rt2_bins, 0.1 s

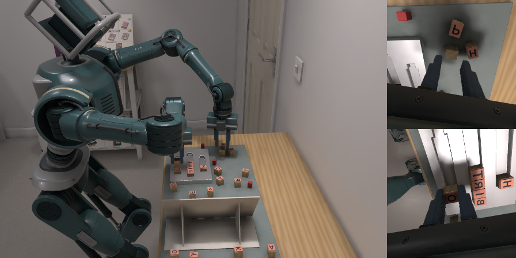R 346 -74 67, 0 0 -100, 100 -1 0, 21. L 518 22 68, 0 0 -100, 96 -27 0, 31. Base. Camera 373 -1108 751, 3 88 -48, 100 -5 -3

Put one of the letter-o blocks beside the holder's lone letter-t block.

0 128 128 123 128 128 128 255 128 129 123 128 128 129 184 128 128 128
